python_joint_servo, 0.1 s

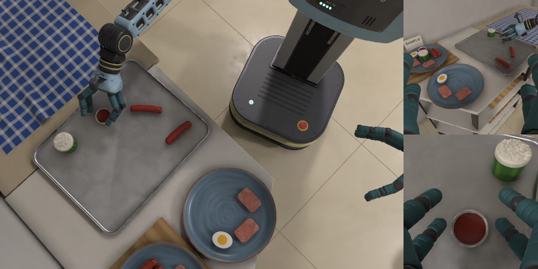R joints -7 42 17 93 60 -44 68, 551 -485 58, 82 6 -58, 8 -100 0, 57, tips 19 -37 131, 19 36 131, -19 36 131, -19 -36 131. L joints 12 39 12 132 -86 71 -116, 445 153 338, 47 -85 -25, -88 -47 -5, 112, tips 19 66 131, 19 -66 131, -19 -66 131, -19 66 131. Torso joints 635. Base. Camera 697 -99 1104, -20 -9 -97, -43 90 0
right.servo_j([-0.116, 0.726, 0.292, 1.618, 1.045, -0.767, 1.189])
right.gripper.move(0.057)
right.move_thumb(0.019, -0.037, 0.131)
right.move_index(0.019, 0.036, 0.131)
right.move_middle(-0.019, 0.036, 0.131)
right.move_ring(-0.019, -0.036, 0.131)
left.servo_j([0.213, 0.682, 0.213, 2.297, -1.507, 1.231, -2.031])
left.gripper.move(0.112)
left.move_thumb(0.019, 0.066, 0.131)
left.move_index(0.019, -0.066, 0.131)
left.move_middle(-0.019, -0.066, 0.131)
left.move_ring(-0.019, 0.066, 0.131)
torso.move(0.635)
base.move(0.000, 0.000, 0.000)

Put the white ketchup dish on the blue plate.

right.servo_j([-0.112, 0.705, 0.271, 1.578, 1.050, -0.731, 1.150])
right.move_thumb(0.019, -0.037, 0.132)
right.move_index(0.019, 0.037, 0.131)
